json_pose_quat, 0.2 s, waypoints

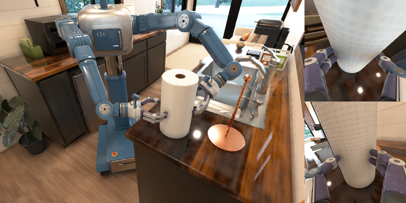R 639 204 133, 0 99 -10, 99 -2 -12, 71, tips 0 -46 145, 12 42 146, -12 42 146. L 628 333 133, 10 -83 -54, -97 -20 12, 100, tips 0 60 146, 12 -59 146, -12 -53 147. Camera 1183 53 571, -80 16 -58, 20 98 0
{"right": {"position": [0.639, 0.204, 0.133], "rotation": [0.501, -0.556, -0.491, -0.446], "gripper": 0.071, "thumb": [0.000, -0.046, 0.145], "index": [0.012, 0.042, 0.146], "middle": [-0.012, 0.042, 0.146]}, "left": {"position": [0.628, 0.333, 0.133], "rotation": [0.342, 0.698, -0.533, 0.336], "gripper": 0.100, "thumb": [0.000, 0.060, 0.146], "index": [0.012, -0.059, 0.146], "middle": [-0.012, -0.053, 0.147]}}

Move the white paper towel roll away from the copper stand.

{"right": {"position": [0.639, 0.210, 0.137], "rotation": [0.502, -0.556, -0.491, -0.445], "gripper": 0.057, "thumb": [0.000, -0.045, 0.145], "index": [0.012, 0.038, 0.146], "middle": [-0.012, 0.037, 0.147]}, "left": {"position": [0.628, 0.326, 0.137], "rotation": [0.343, 0.698, -0.532, 0.335], "gripper": 0.085, "thumb": [0.000, 0.054, 0.146], "index": [0.012, -0.050, 0.147], "middle": [-0.012, -0.051, 0.147]}}
